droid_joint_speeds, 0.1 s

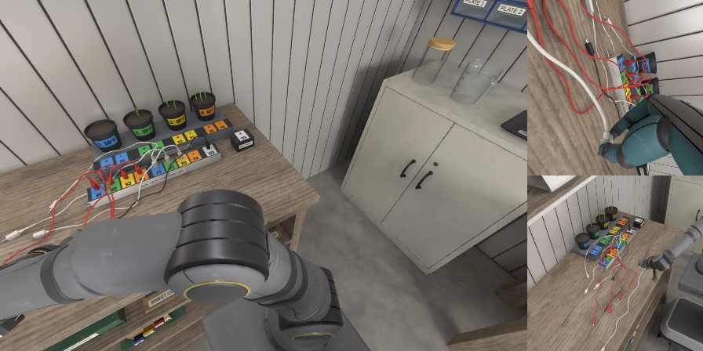R joints -62 19 3 95 -48 79 69, 348 293 95, 1 -51 -86, 100 1 0, 0, tips 13 31 104, 13 50 105, 6 38 53. Torso joints 481. Base. Head -30 49. Camera 7 120 571, 57 -34 -75, -51 -86 0

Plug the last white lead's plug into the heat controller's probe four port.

[0.47, -0.96, -0.34, 0.77, 0.26, -0.95, -0.44, 1.00, 0.000, 0.000, 0.000, 0.000, 0.000, 0.000, 0.000, 0.000, 0.000, 0.000, 0.000, 0.000, 0.00, 0.00, 0.00]
